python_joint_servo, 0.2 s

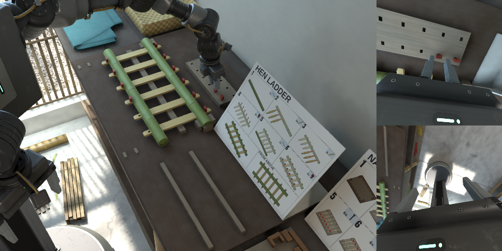R joints 120 17 -95 130 -74 24 -154, 374 -100 423, 0 0 -100, 0 -100 0, 110. L joints 44 75 -76 59 -50 0 -50, 367 755 78, 10 14 -99, 83 -56 0, 26. Torso joints 921. Base. Camera 818 -300 1092, -32 59 -74, 88 48 0
right.servo_j([2.095, 0.289, -1.656, 2.275, -1.283, 0.423, -2.686])
right.gripper.move(0.110)
left.servo_j([0.760, 1.314, -1.321, 1.027, -0.874, -0.003, -0.871])
left.gripper.move(0.026)
torso.move(0.921)
base.move(0.000, 0.000, 0.000)

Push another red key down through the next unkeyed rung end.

right.servo_j([2.094, 0.289, -1.657, 2.273, -1.284, 0.423, -2.688])
left.servo_j([0.757, 1.315, -1.322, 1.032, -0.868, -0.010, -0.868])
